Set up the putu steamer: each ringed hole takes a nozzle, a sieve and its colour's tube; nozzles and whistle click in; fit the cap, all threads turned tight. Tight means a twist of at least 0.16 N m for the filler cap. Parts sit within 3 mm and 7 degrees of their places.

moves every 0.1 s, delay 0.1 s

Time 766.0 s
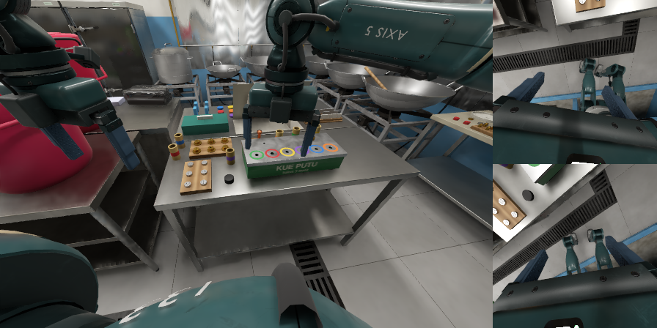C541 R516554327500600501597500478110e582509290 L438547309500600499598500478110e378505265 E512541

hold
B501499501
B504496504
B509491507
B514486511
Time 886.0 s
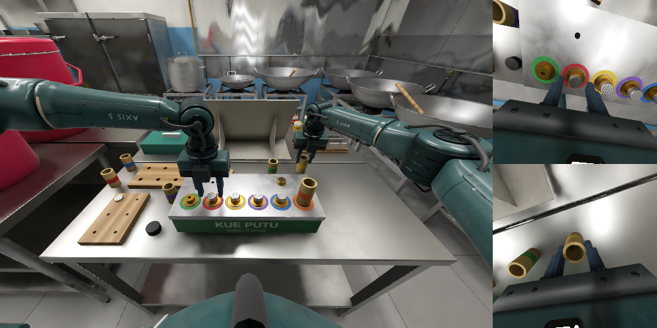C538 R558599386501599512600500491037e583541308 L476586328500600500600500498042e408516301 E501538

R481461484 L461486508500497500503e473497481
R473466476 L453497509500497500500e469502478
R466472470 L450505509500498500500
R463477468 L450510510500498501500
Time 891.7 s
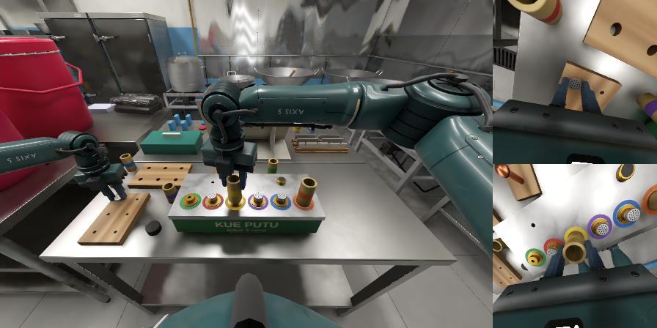C538 R492577329503599511596500471037e565522310 L391612345500600500599500516025e376535275 E501538

R500506500500517500500e497499500
R500508500500515500500e496503501
R500505500500509500500
hold
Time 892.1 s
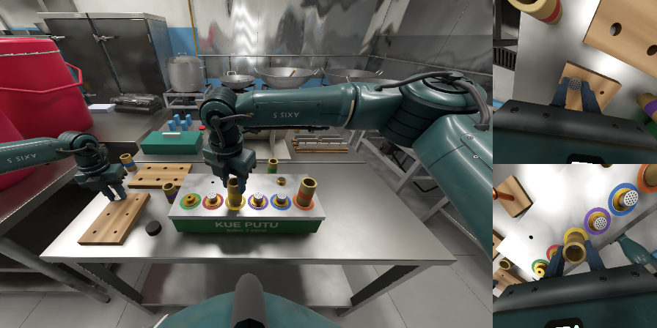C538 R492580329506599510586500449037e563521310 L391612345500600500599500516025e376535275 E501538

hold
R500502500500500500513
hold
hold
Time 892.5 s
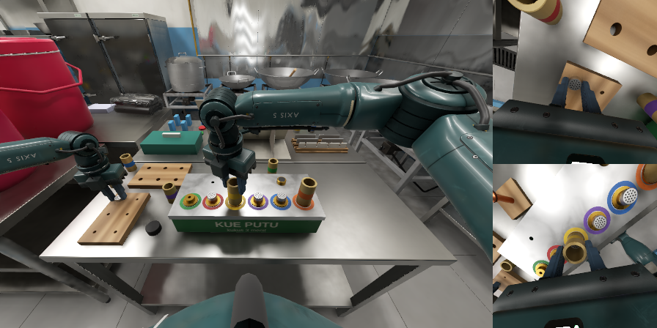C538 R492580329506599511586500448048e563521310 L391612345500600500599500516025e376535275 E501538

hold
R500500500 L500499500
R500491500 L500491500
R501482502 L502482499
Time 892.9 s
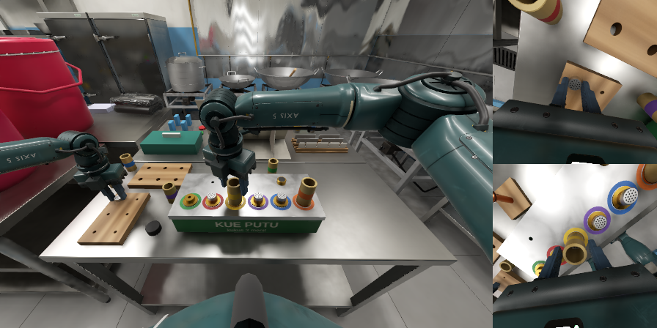C538 R492579328506599510586500448050e563521310 L391611345500600500599500516025e376534275 E501538

R505476508500496500500 L515477496500502500500
R511477517500493500508 L530477493500503500500
R518489528500492500500 L539478491500503500500
R523502536500491500500 L544479489500503500500
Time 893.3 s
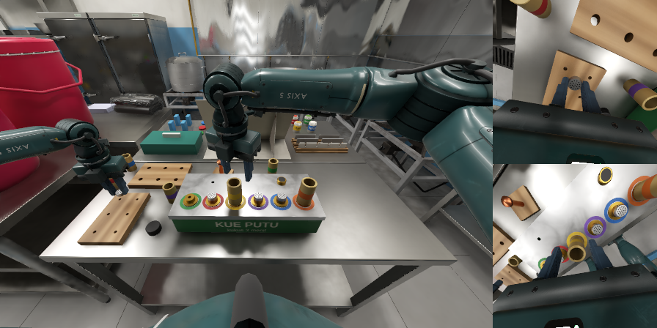C538 R497570336505599511590500456058e567519309 L402601343500600500599500513025e375531274 E501538

R524511538500491500500 L545481489500503500500e505489506
R524514539500491500500 L545481489500503500500e508487510
R524515538500491499500 L544481489499503499500e509488511
R524517538500491500500 L545481489499503499500e511488513
